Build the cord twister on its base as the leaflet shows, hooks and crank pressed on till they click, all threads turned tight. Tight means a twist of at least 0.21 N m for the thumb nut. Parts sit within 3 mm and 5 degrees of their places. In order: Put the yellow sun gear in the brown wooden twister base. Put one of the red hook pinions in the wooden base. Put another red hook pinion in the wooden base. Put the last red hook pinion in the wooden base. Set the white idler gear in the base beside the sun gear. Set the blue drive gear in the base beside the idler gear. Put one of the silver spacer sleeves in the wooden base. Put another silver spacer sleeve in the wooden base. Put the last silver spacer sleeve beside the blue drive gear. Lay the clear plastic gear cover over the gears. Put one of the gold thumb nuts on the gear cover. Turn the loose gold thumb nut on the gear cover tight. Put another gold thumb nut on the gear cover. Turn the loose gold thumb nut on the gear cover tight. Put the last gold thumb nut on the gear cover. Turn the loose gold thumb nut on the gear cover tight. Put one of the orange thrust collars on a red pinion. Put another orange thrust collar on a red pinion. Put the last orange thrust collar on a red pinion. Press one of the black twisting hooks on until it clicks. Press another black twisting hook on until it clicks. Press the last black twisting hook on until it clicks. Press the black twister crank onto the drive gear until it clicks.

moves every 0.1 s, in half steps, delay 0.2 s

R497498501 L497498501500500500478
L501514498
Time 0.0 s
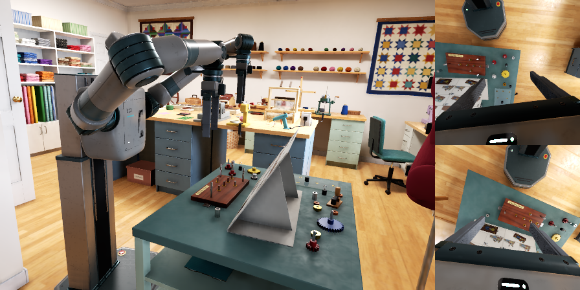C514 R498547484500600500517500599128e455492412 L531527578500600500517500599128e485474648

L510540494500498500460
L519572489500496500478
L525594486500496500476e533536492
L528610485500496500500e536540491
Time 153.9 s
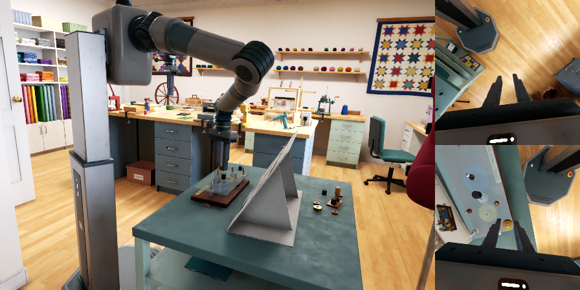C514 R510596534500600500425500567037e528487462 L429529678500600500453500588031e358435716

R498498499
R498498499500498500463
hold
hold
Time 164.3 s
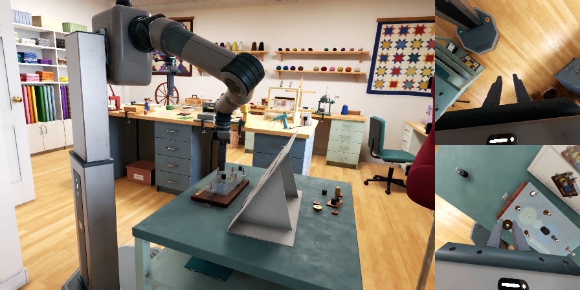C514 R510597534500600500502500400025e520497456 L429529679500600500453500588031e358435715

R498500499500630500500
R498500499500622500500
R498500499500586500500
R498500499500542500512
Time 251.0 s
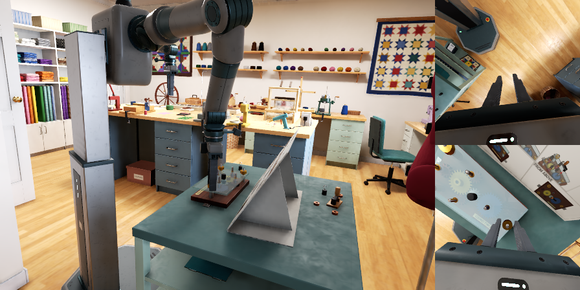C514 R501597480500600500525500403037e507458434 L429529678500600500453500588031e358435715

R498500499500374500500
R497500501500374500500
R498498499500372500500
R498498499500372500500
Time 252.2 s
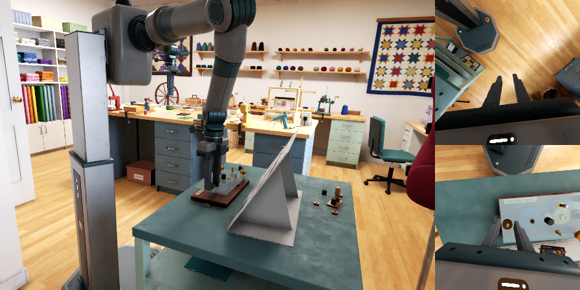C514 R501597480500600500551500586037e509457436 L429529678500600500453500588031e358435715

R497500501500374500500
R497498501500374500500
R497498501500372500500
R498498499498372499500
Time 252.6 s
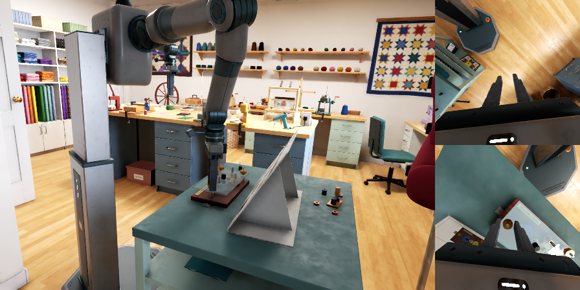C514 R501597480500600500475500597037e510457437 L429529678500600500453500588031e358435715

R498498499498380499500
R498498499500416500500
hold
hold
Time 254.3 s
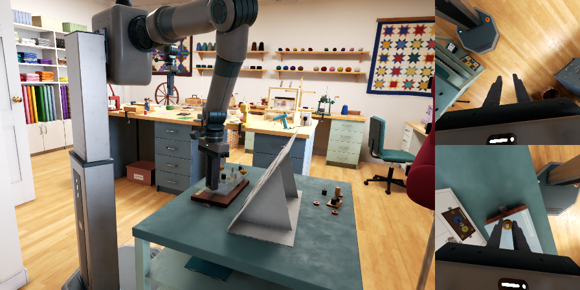C514 R501597480500600500451500587025e510457437 L429529678500600500453500588031e358435715

R498498499500626500500
R498498499500626500500
R498498499500626500500
R498498499500626500500
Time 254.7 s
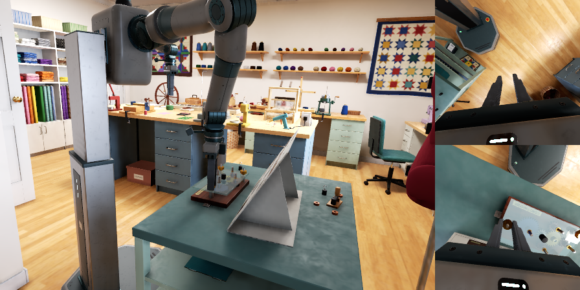C514 R501597480500600500526500597025e509457436 L429529678500600500453500588031e358435716

R498498499500626500500
R498498499500624500500
R500498500500624500500
R500498500500626500500
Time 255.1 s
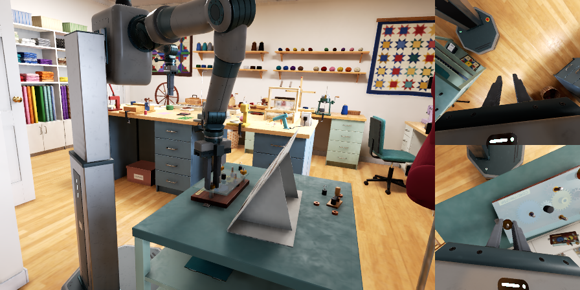C514 R501597480500600500586500551025e509458436 L429529678500600500453500588031e358435716

R500498500500626500500
R500498500500626500500
R500498500500626500500e493504492
R500498500500626500500
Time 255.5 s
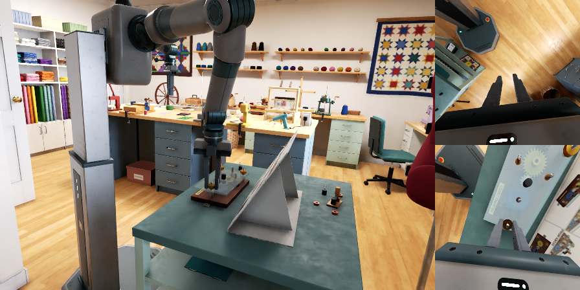C514 R501597480500600500597500477025e508458435 L429529678500600500453500588031e358435716

R500498500500626500500
R500498500500624500500
R500498500500624500500
R500498500500626500500
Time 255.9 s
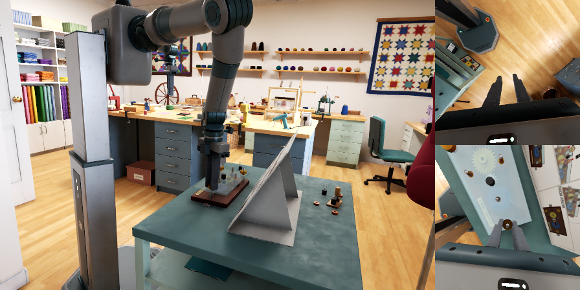C514 R501597480500600500553500415025e507459434 L429529678500600500453500588031e358435715

R500498500500620500500
R500498500500590500500
R500498500500556500500
hold
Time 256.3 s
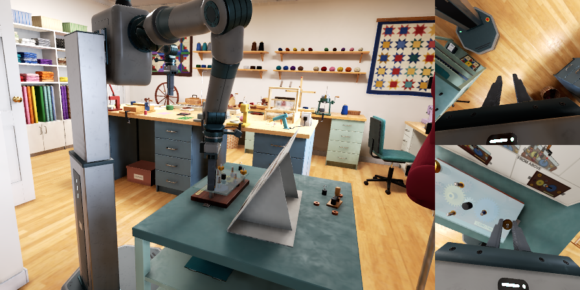C514 R501597480500600500483500401025e506459434 L429529678500600500453500588031e358435715

hold
hold
hold
R500498500501504498512
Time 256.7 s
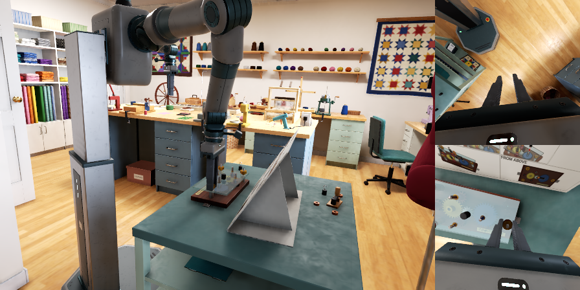C514 R501597480499600500468500405025e506459434 L429529678500600500453500588031e358435715

hold
hold
hold
hold
hold
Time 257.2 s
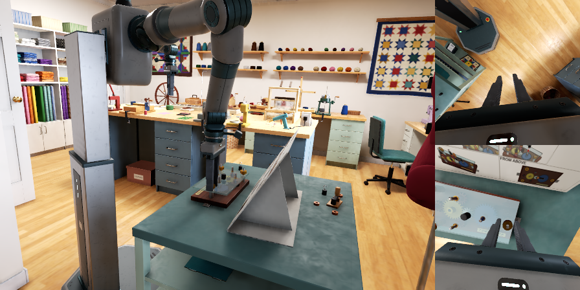C514 R502597480500600500467500406037e506459434 L429529678500600500453500588031e358435715

R498472499
R504444497
R520418496498500499500e453442472
R538410495498500499503e449436472
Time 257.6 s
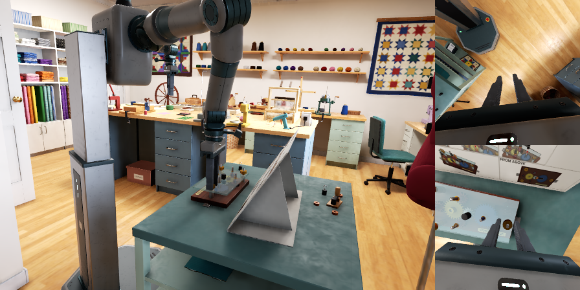C514 R502595480500600500466500406037e506458433 L429529678500600500453500588031e358435715

R560408492499498497500
R577410489
R590410489499496497500
R596412487499496497500
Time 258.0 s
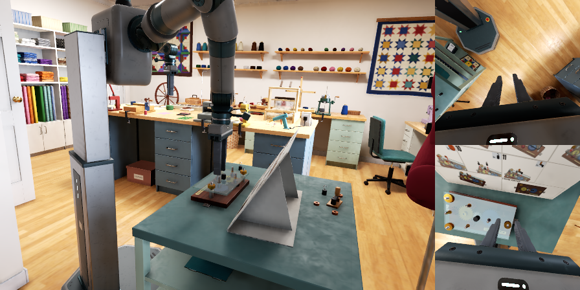C514 R509579479501600499467500406040e497447429 L429529678500600500453500588031e358435715

R598412486498496495500
R596412487
R596412487500498496500
R596412487500498496500e488492496
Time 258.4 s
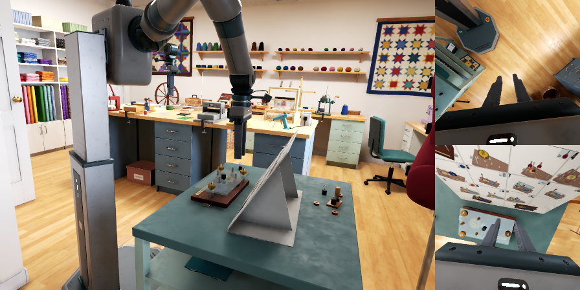C514 R527564477503600499469500405040e491438427 L429529678500600500453500588031e358435715

R597412486498498495500
R597412488498496495500
R598414486
R599418489500496496500
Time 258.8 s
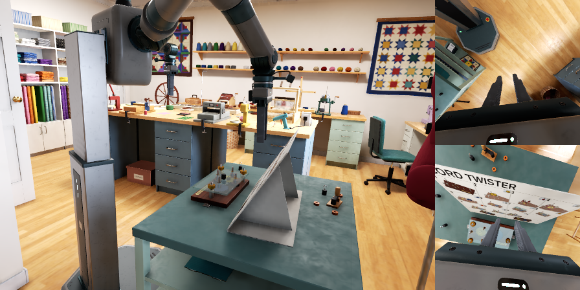C514 R544548475505600498470500405040e489435426 L429529678500600500453500588031e358435715

R603432486
R606450486498498495500
R606486486498498495500
R601520486498496495500
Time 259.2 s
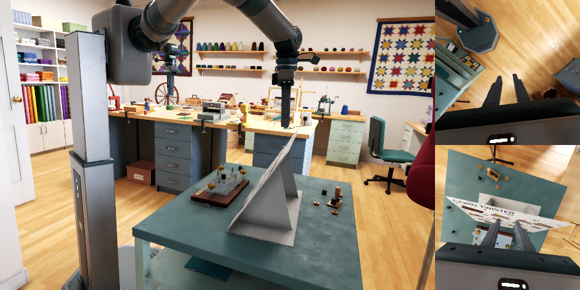C514 R563535472507600498472500404040e491437428 L429529678500600500453500588031e358435715

R589560487
R575588488498498495500
R563606491
R555614492496498494500
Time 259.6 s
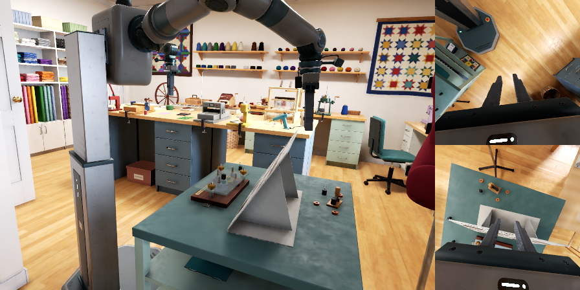C514 R581540470509600498474501403040e502445432 L429529678500600500453500588031e358435715

R553616493
R553618493
R554618491498498495500
R554620491
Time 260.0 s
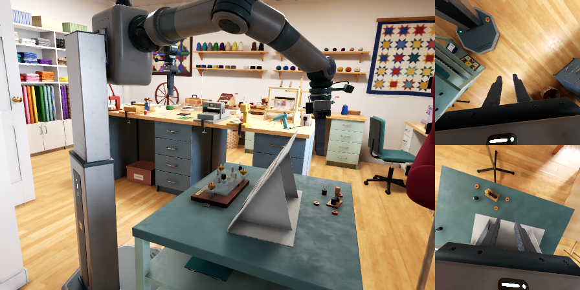C514 R591560469510599498475500403040e511456438 L429529678500600500453500588031e358435715

R554616491498498495500
R551614492
R546604494497498496500
R538594495497498496500
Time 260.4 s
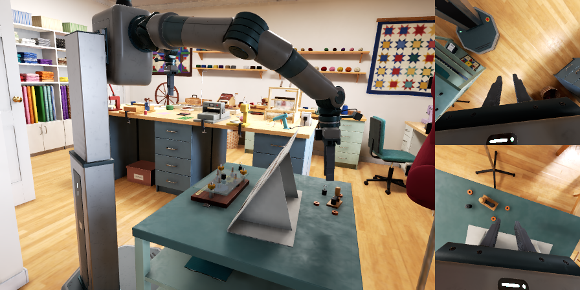C514 R602581467512599498476501403040e520471447 L429529678500600500453500588031e358435715

R529576496e526566560
R518562496
R508536497
R501516498
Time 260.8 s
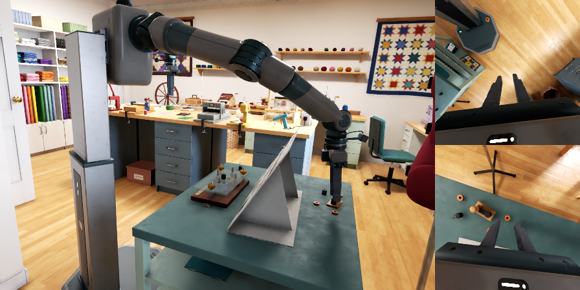C514 R608597467512599497477500403040e526486458 L430529678500600500453500588031e358435715

R498502499
hold
hold
hold
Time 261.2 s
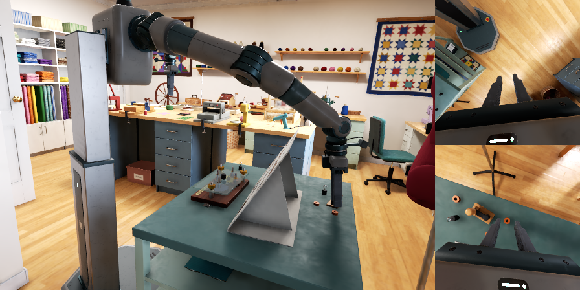C514 R609601466513599497477500403040e527490462 L429529678500600500453500588031e358435715

hold
hold
R497496501
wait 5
R497510501
R497524501
R497534501
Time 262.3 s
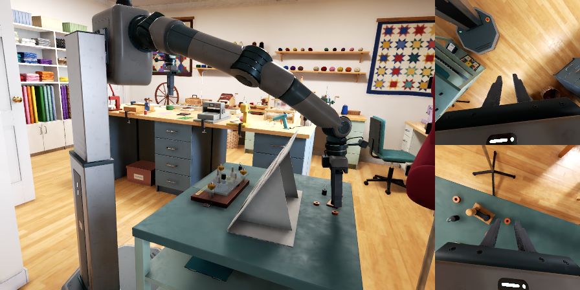C514 R610601466513599497477500403040e527490462 L429529678500600500453500588031e358435715

R498534499
R496530500
R496522498
R496512500
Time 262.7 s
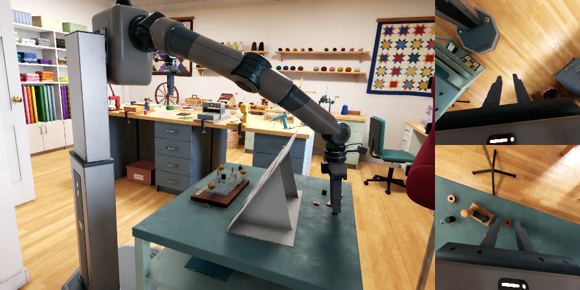C514 R610607467513599497477500403040e528495465 L429529678500600500453500588031e358435715

hold
hold
R497498501501500498460
hold
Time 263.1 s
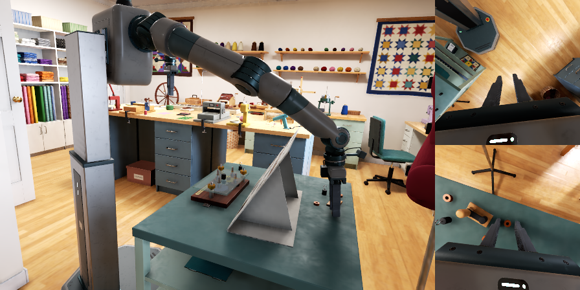C514 R609609466513599497477500403040e528497467 L429529678500600500453500588031e358435715

hold
hold
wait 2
R494468504
R488440505
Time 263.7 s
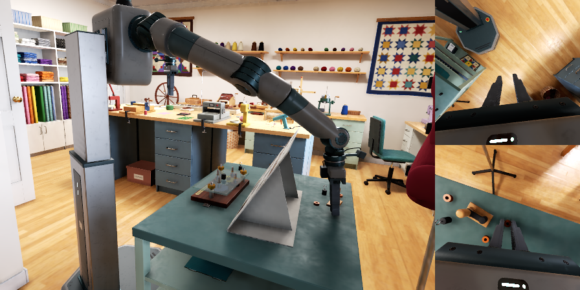C514 R609610467514599497477500403019e528497467 L429529678500600500453500588031e358435715

R479410512
R468398520500502500500
R460388527
R455382531
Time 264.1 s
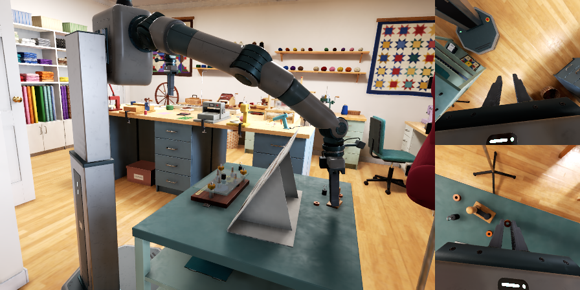C514 R608600468514599497477500403019e526490460 L430529678500600500453500588031e358435715

R453380532501502503500
R453380532
R453380532501504503500
R452380534
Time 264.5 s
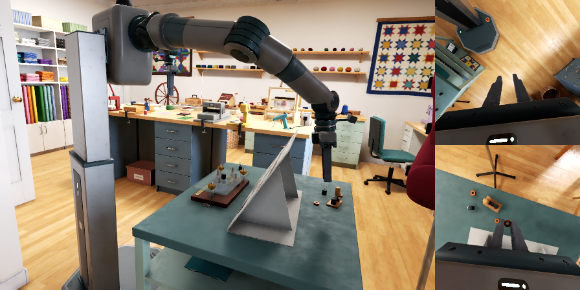C514 R600579473515599496475500403019e521474449 L429529678500600500453500588031e358435715

R452378534
R452380534502502501500
R452380534502504501500
R449384535
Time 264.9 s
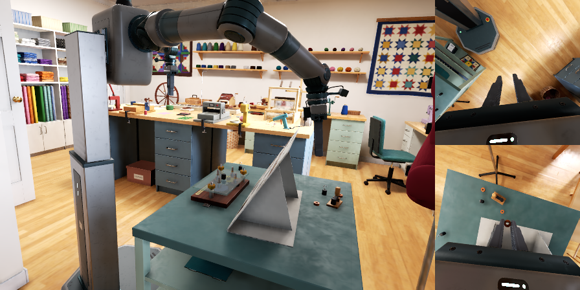C514 R592558479514599496474500403019e515462441 L429529678500600500453500588031e358435715

R442396540501504503500
R431414548e480482486
R420450556499504502500e484492487
R412486564499504502500
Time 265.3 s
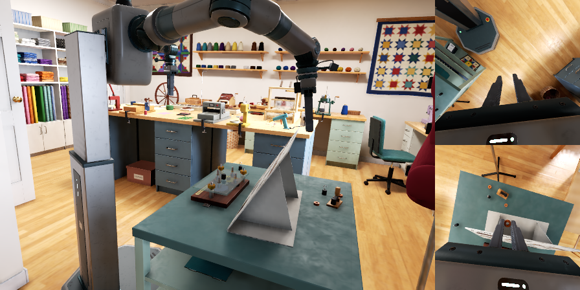C514 R583539485514599496472500404019e509453436 L429529678500600500453500588031e358435716

R410524564501506503500
R412552564
R416572561502504501500
R417580559500504500500
